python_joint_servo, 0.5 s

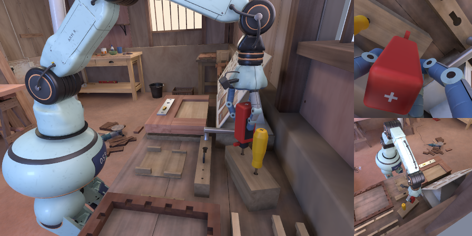R joints 17 33 73 1 68 -108, 546 -178 178, -3 -2 -100, -2 100 -2, 26, tips 0 -47 146, 10 3 148, 2 5 143. Torso joints 273. Base. Camera 333 -657 417, 5 91 -42, 100 -8 -6
arm.servo_j([0.301, 0.584, 1.271, 0.012, 1.180, -1.893])
arm.gripper.move(0.026)
arm.move_thumb(0.000, -0.047, 0.146)
arm.move_index(0.010, 0.003, 0.148)
arm.move_middle(0.002, 0.005, 0.143)
torso.move(0.273)
base.move(0.000, 0.000, 0.000)

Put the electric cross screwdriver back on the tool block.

arm.servo_j([0.300, 0.586, 1.277, 0.009, 1.171, -1.890])
arm.gripper.move(0.041)
arm.move_thumb(0.000, -0.071, 0.144)
arm.move_index(0.016, 0.009, 0.148)
arm.move_middle(-0.009, 0.005, 0.145)
